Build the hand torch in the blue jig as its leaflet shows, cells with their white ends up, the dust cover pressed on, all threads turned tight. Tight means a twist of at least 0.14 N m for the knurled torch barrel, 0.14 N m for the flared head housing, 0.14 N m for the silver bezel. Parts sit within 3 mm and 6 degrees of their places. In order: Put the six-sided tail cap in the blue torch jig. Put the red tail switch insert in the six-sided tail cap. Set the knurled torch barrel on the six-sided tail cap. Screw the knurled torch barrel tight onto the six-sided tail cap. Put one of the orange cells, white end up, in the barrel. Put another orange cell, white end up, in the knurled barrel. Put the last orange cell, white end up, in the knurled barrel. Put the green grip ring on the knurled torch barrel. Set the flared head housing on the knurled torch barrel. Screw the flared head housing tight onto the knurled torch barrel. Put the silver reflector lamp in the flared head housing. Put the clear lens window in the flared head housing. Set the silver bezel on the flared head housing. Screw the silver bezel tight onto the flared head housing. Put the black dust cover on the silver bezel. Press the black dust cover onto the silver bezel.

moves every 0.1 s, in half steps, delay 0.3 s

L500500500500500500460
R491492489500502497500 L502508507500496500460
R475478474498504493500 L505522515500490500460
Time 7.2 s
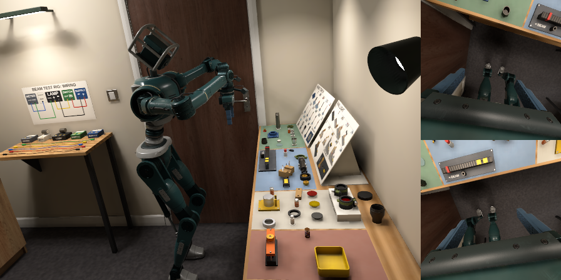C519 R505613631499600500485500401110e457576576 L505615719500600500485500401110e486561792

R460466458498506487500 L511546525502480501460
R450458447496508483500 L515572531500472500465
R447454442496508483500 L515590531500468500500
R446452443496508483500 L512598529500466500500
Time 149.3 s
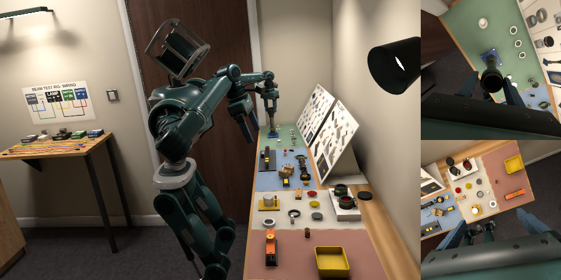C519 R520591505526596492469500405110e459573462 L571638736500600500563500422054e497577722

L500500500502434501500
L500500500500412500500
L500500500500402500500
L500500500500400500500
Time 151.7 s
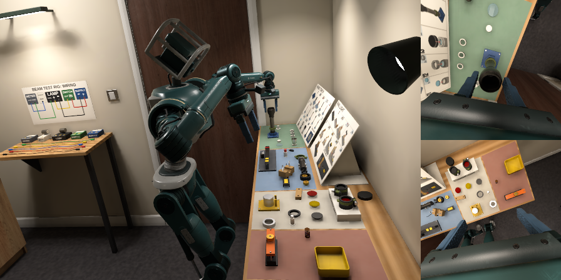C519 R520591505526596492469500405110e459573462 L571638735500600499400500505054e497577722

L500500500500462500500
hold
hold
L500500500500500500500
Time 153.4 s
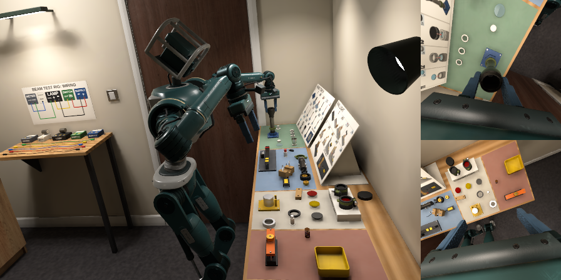C519 R520591505526596492469500405110e459572461 L571638735500600500401500512044e497577722

L499502502498608499500
L498502499500610500500
L498502499500610500500e503496497
L500502500499610502500
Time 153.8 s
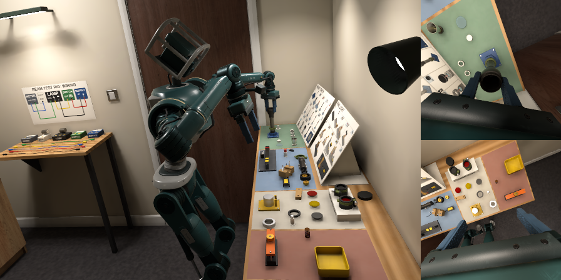C519 R520591505526596492469500405110e459572461 L571638736500600500441500581044e497578722

L500502500497610500500
L500502500497610500500
L498502499498610499500
L498502499500608500500
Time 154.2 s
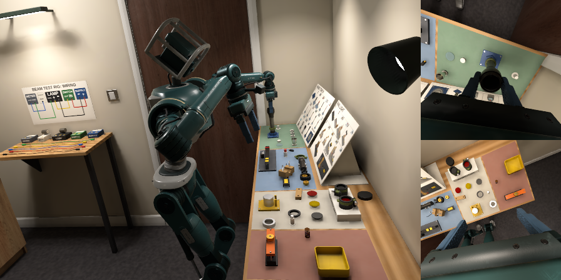C519 R520591505526596492469500405110e459572461 L571638736500600500520500598044e497577722

L498502499499608502500
L500502500499610502500
Re499500502 L499500502499610502500e504494498
L499500502499610502500
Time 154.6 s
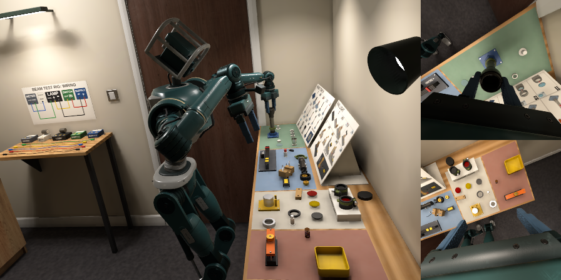C519 R520591505526596492469500405110e459572461 L571638735501600500585499552044e497578722

L499500502499610502500
L498502499500598500500
L498502499502578501500
L500500500502552501500
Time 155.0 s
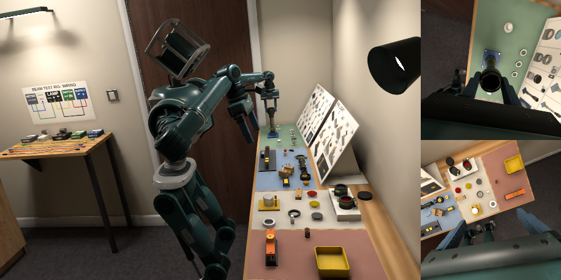C519 R520591505526596492469500405110e459572462 L572638736501600499596499472044e497577722

hold
L499500502500506500500
hold
hold
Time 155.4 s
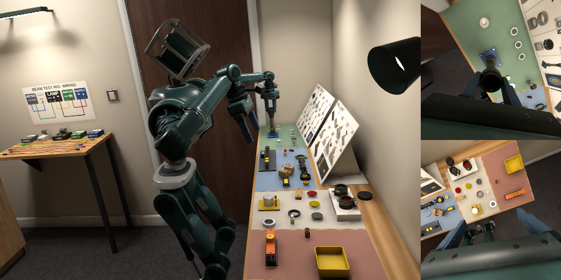C519 R520591505526596492469500405110e459572462 L571638735500600499564499423044e497578722

hold
L500500500502498501510
L500500500502498501509
hold
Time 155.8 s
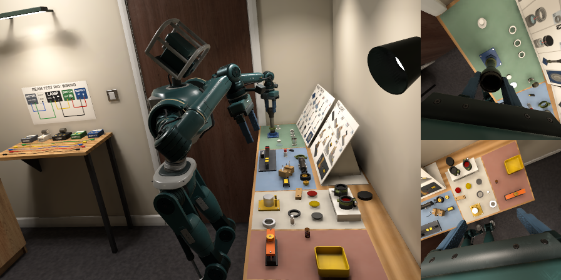C519 R520591505526596492469500405110e459572462 L571638735501600499562499422044e497578722

hold
L500500500500486500500
L500500500500460500500
L500500500500432500500
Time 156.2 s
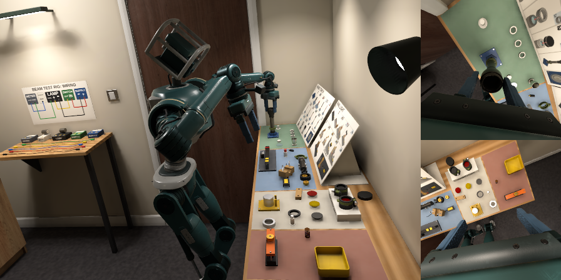C519 R520591505526596492469500405110e459572462 L571638735500600500563500422053e497578722

L500500500500410500500
L500500500500400500500
L500502500500396500500e503494497
L500500500500394500500
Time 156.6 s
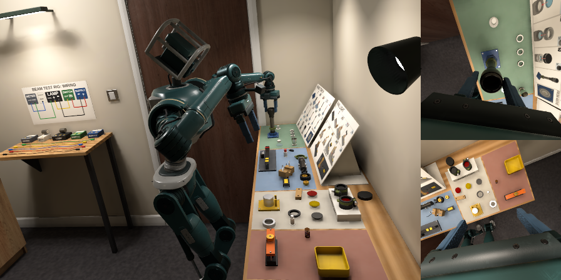C519 R520591505526596492469500405110e459572462 L571638735500600500587500451053e497578722

L500498500500394500500
L499502502499394502500
L502502501500394500500
L501500498502396501500
